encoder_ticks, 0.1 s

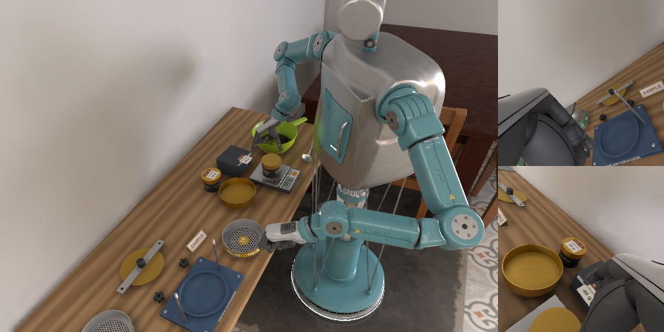R joints 26 67 -74 143 2 -76 112, 293 -218 160, 4 29 -96, 92 -39 -8, 72, tips 15 -12 123, 15 105 124, 6 43 75. L joints -3 60 -4 119 50 -43 11, 452 329 248, 28 -10 -95, -90 32 -30, 0, tips 21 -43 80, 18 -45 124, 6 -44 75. Torso joints 441. Base. Camera 622 904 1076, -16 -74 -65, -96 27 -6
2338,2807,1209,3671,2073,1188,3321,72,15,-12,123,15,105,124,6,43,75,2014,2728,2007,3406,2620,1561,2169,0,21,-43,80,18,-45,124,6,-44,75,441,0,0,2048

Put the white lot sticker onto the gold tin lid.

2372,2796,1207,3660,2128,1180,3243,49,15,4,124,15,89,126,6,43,75,2014,2727,2007,3405,2621,1561,2169,0,21,-44,80,17,-48,124,6,-43,75,441,0,0,2048
